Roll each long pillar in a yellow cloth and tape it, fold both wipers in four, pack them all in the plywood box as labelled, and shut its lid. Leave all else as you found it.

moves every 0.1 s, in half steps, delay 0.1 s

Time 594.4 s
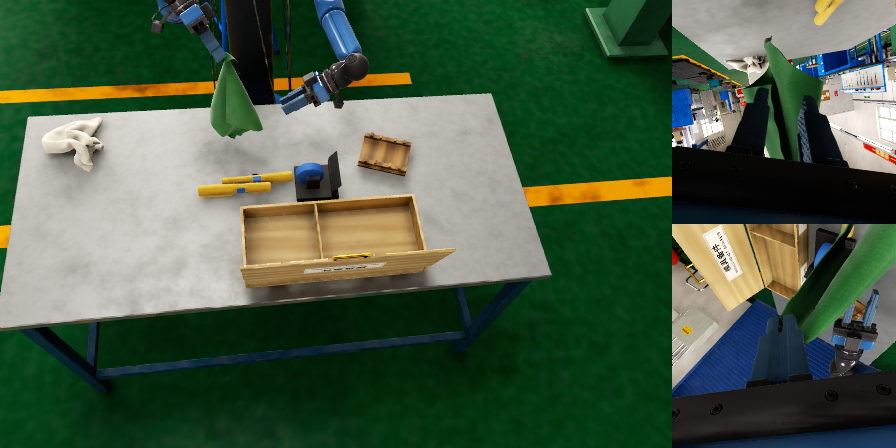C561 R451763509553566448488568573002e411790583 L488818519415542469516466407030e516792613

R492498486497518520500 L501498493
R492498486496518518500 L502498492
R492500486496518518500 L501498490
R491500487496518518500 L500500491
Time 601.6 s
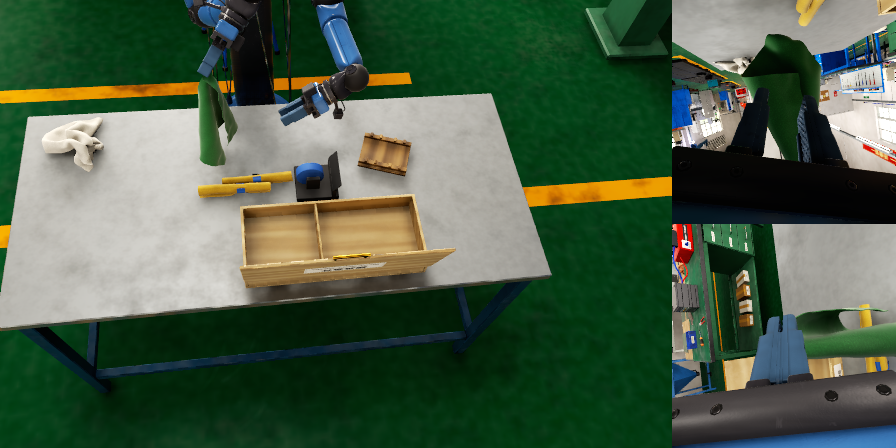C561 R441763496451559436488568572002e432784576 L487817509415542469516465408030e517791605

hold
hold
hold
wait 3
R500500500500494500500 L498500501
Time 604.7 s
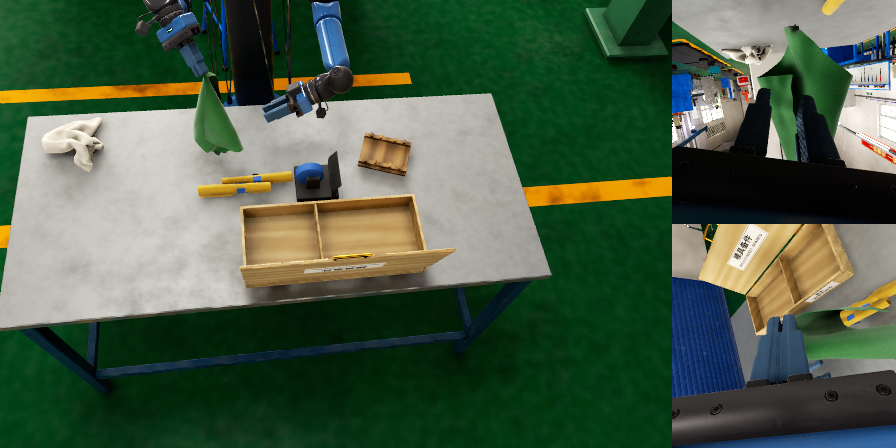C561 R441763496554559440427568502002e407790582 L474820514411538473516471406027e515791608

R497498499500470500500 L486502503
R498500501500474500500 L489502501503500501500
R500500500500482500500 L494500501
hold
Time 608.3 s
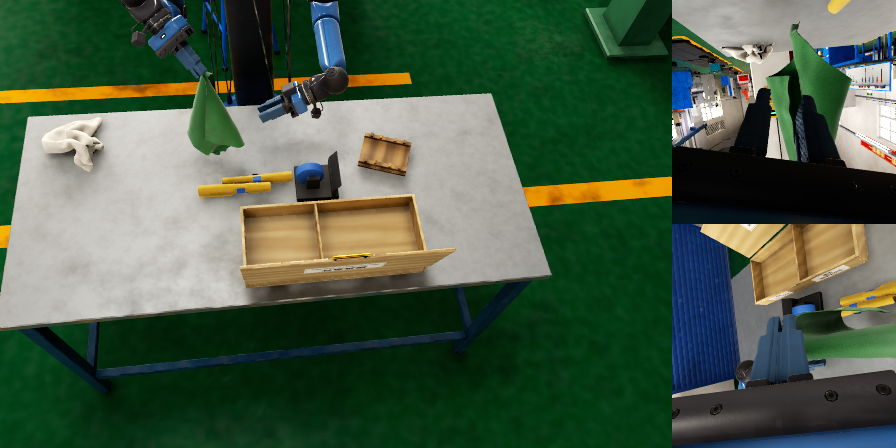C561 R441763496564559451428568488002e405788577 L471820514411538474516472405027e514791608

hold
hold
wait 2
L492500498
L482502496501502502500
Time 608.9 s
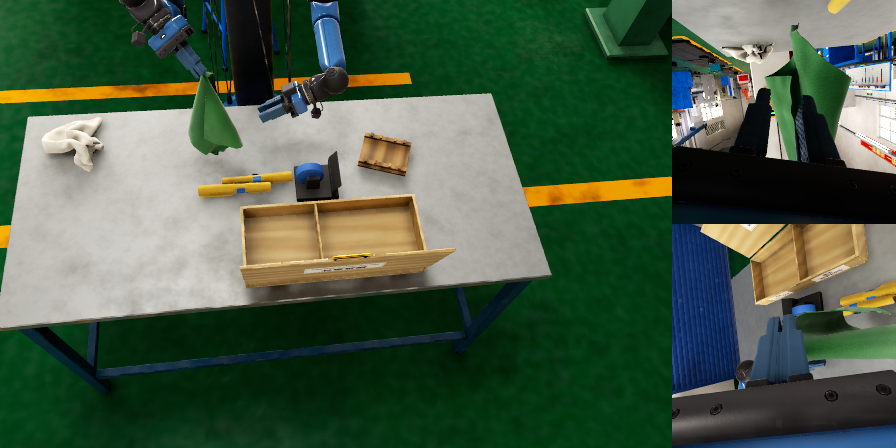C561 R441763496564559451428568488002e405788577 L471820514411538474516472405027e514791608

L468506492503502501500
L462508489503502501500
L459508488503502501500
L459508488504502500500
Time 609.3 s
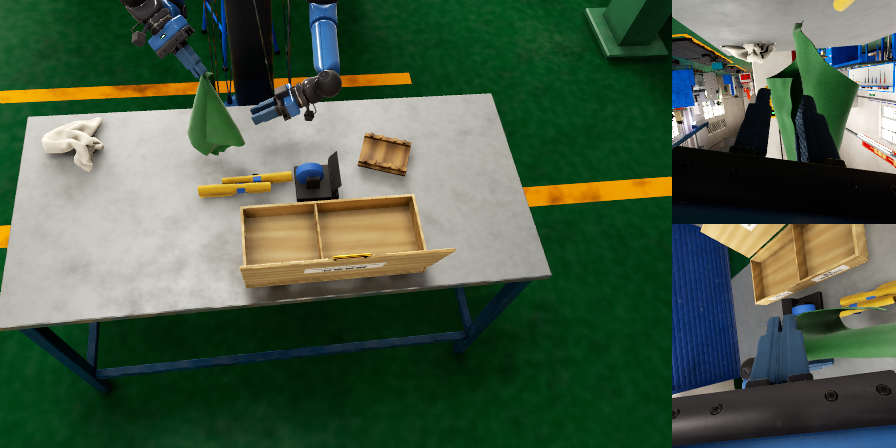C561 R441763496564559451428568488002e405788577 L464822512410537476515474405027e513791605

L458508489504504500500
L459506488503504501500
L459508488503502501500
L460508490504502500500
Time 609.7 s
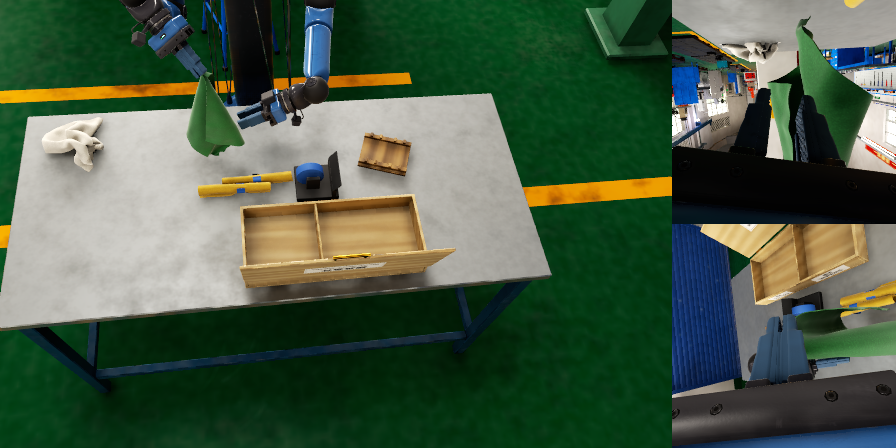C561 R441763496564559451428568488002e405788577 L455824509410537479513477403027e511790600

L468506492
L478504494
L489502497
hold
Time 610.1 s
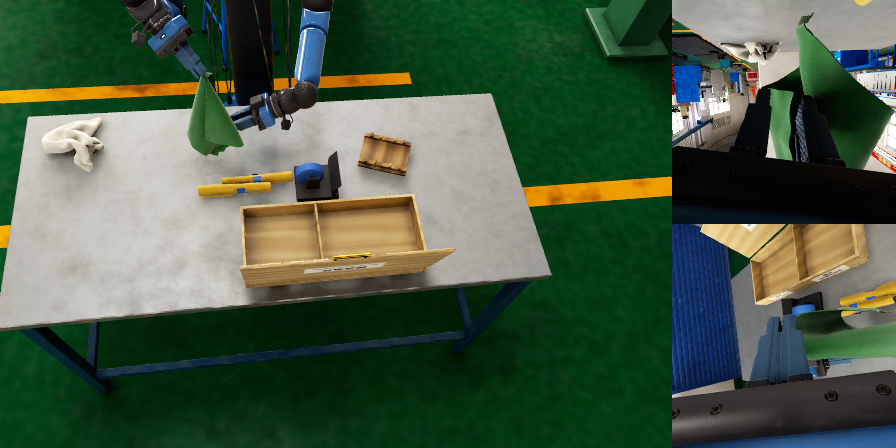C561 R440763496564559451428568488002e405788577 L449825507409538481512479403027e510789597

hold
hold
hold
hold
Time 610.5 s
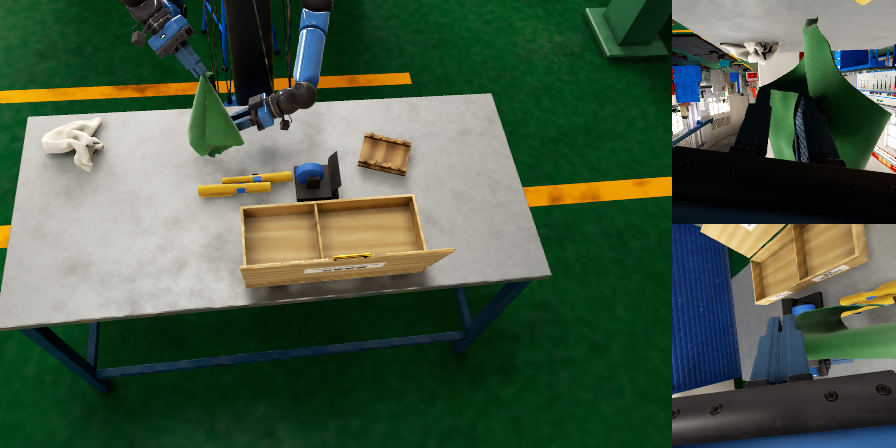C561 R441763496564559451428568488002e405788577 L449825507409538481512479403027e510789597

hold
hold
hold
hold
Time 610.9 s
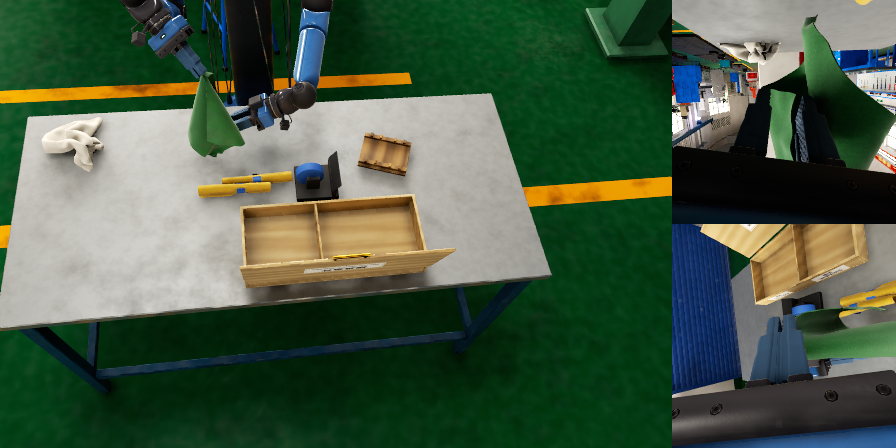C561 R441763496564559451428568488002e405788577 L449825507410538481512479403027e510789597

hold
hold
hold
hold
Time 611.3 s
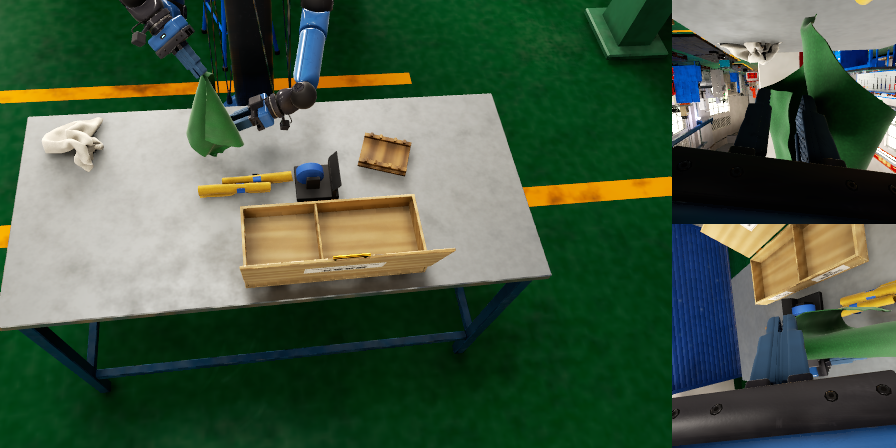C561 R441763496564559451428568488002e405788577 L449825507410538481512479403027e510789597

hold
hold
hold
hold
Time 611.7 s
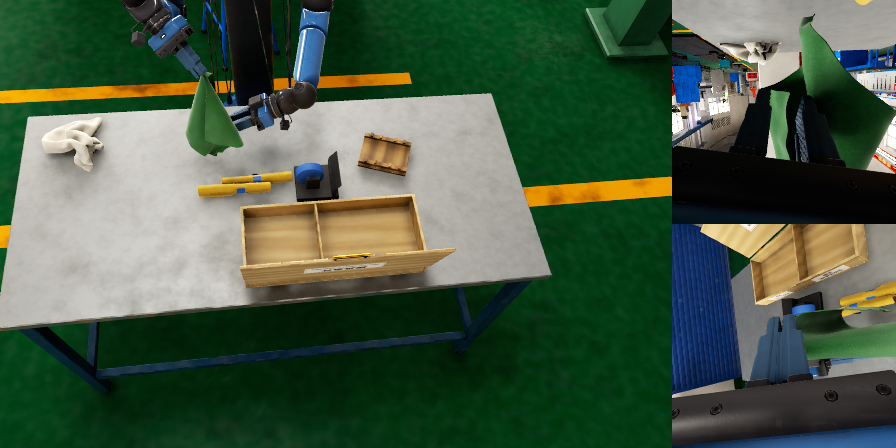C561 R441763496564559451428568488002e405788577 L449825507410538481512479403027e510789597

hold
hold
hold
hold
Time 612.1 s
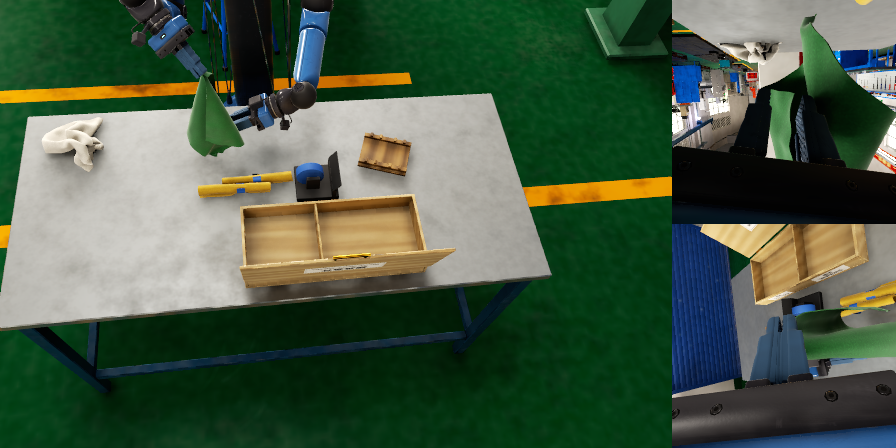C561 R441763496564559451428568488002e405788577 L449825507410538481512479403027e510789597

hold
hold
hold
hold
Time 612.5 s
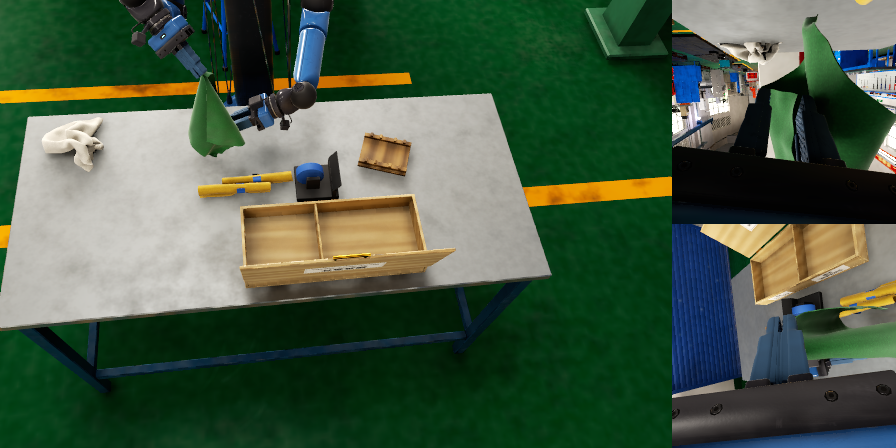C561 R441763496564559451428568488002e405788577 L449825507410538481512479403027e510789597

hold
L496500500
L493502499
L490502499
L490504499
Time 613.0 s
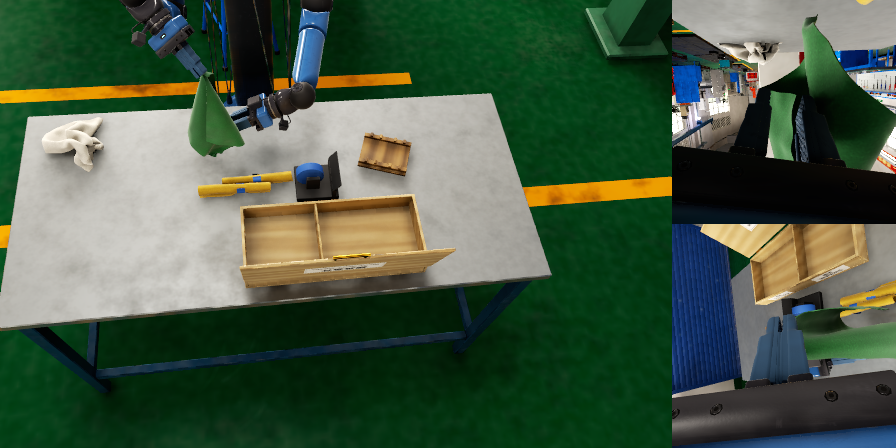C561 R441763496564559451428568488002e405788577 L447825507409538481512479403027e510789596

L490504499
L487504498
L487504498
L487504498
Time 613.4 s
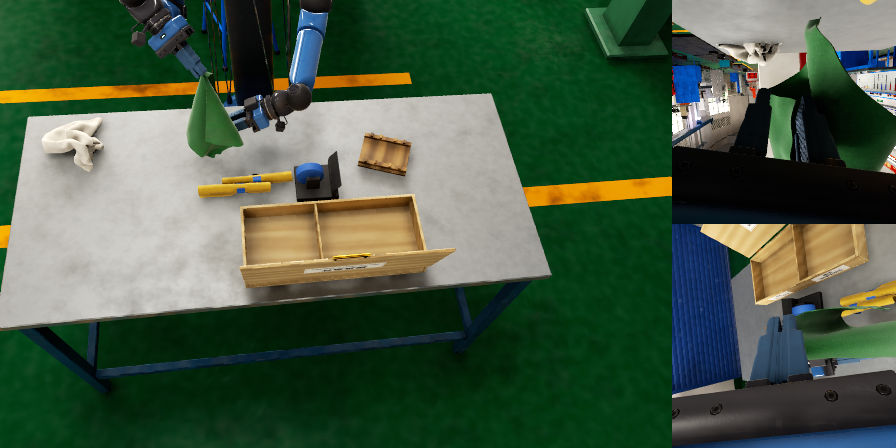C561 R441763496564559451428568488002e405788577 L445827506409538481512479403027e509788595

L490504499
L493502499
hold
hold
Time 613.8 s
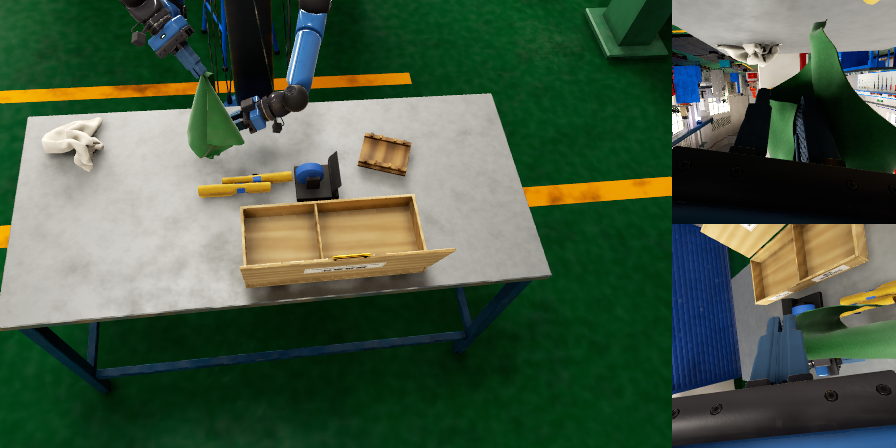C561 R440763496564559451428568488002e405788577 L443827506409538481512479403027e508788595

hold
hold
hold
hold
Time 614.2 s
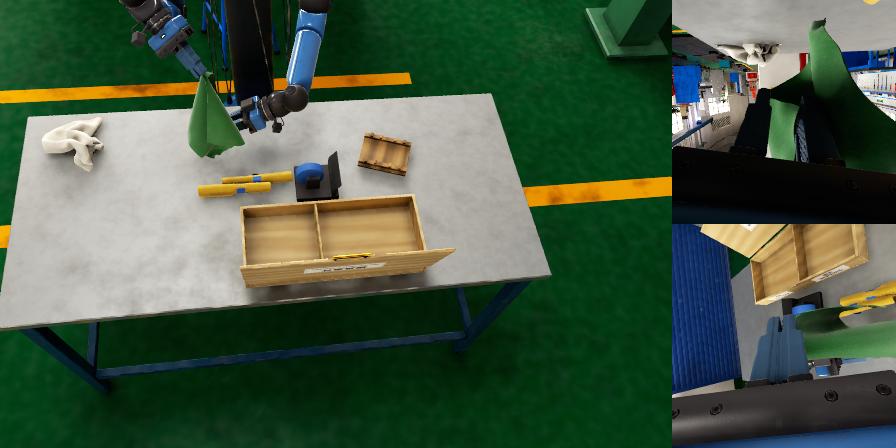C561 R441763496564559451428568488002e405788577 L443827506409538481512479403027e508788595

hold
hold
hold
hold
hold
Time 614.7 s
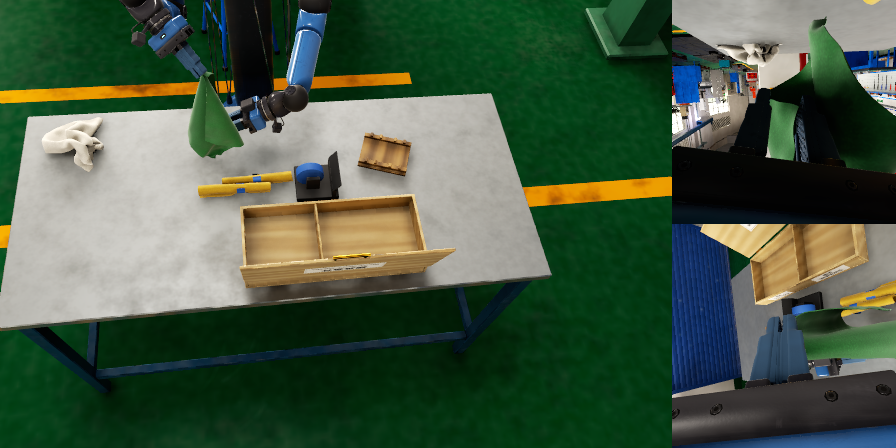C561 R441763496564559451428568488002e405788577 L443827506410538481512479403027e508788595

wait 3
L499500498500500500491
L498500496500500500483
hold
L499500498
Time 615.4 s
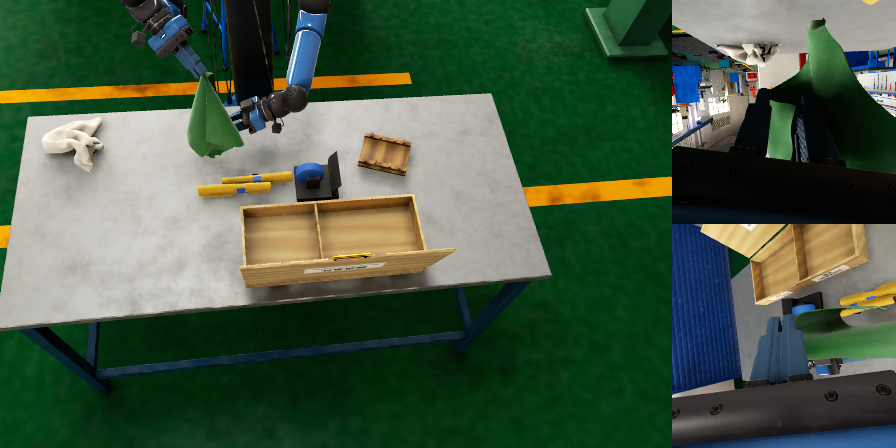C561 R441763496564559451428568488002e405788577 L443827506409538481512479403027e508788594

L499500498
L499498498500500500486
hold
hold
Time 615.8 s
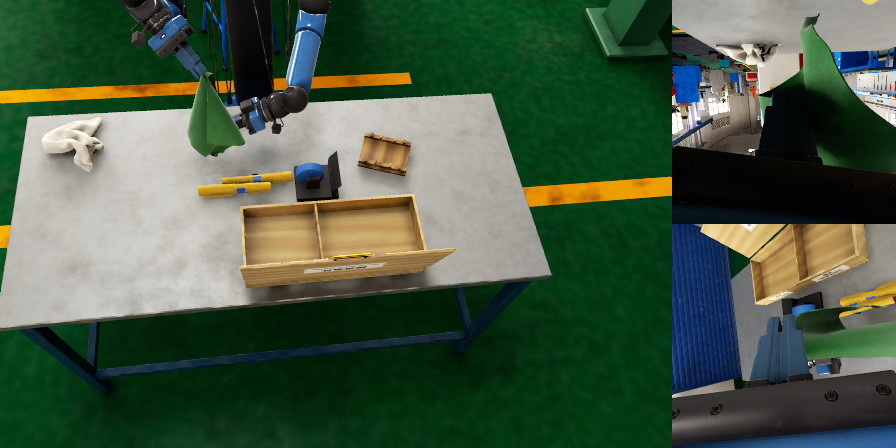C561 R441763496564559451428568488002e405788577 L443827505409538481512479403002e508788594

hold
hold
hold
hold
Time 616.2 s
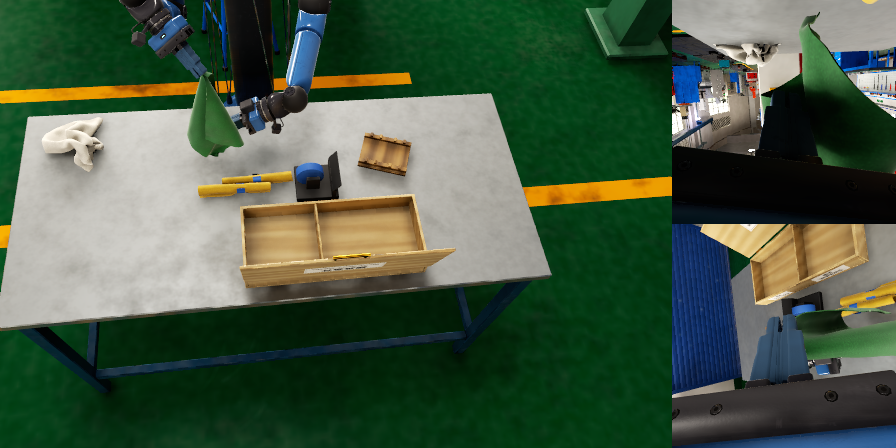C561 R441763496564559451428568488002e405788577 L443827505410538481512479403002e508788594

hold
hold
hold
hold
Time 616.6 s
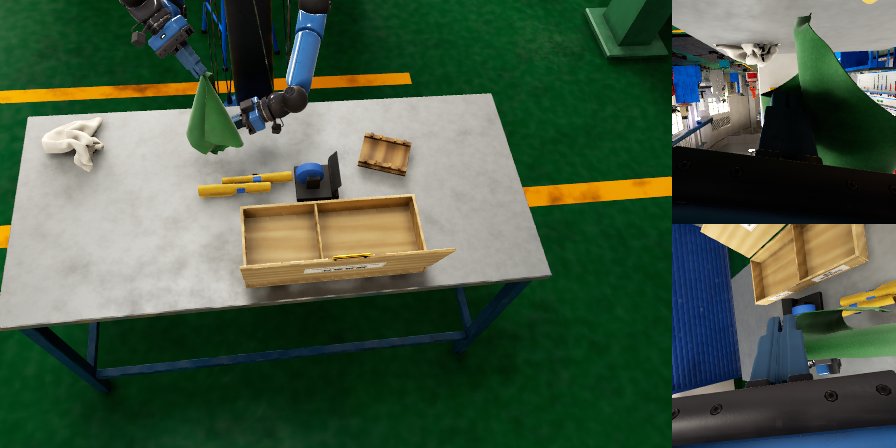C561 R441763496564559451428568488002e405788577 L443827505410538481512479403002e508788594

hold
hold
hold
hold
